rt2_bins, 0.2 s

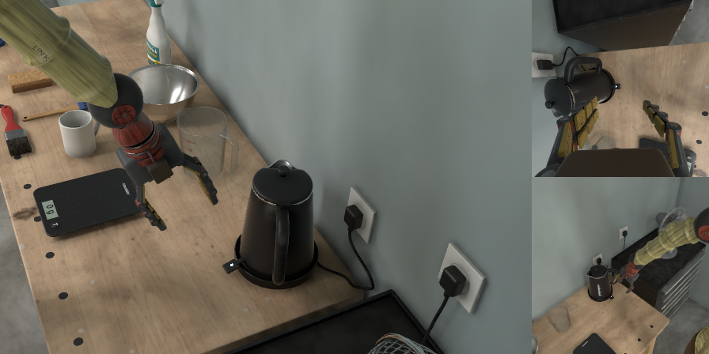R 469 468 1117, 25 27 -93, -64 -68 -37, 90. Camera 848 -318 1934, -21 73 -65, 95 32 5

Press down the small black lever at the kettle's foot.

1 128 128 128 128 128 128 81
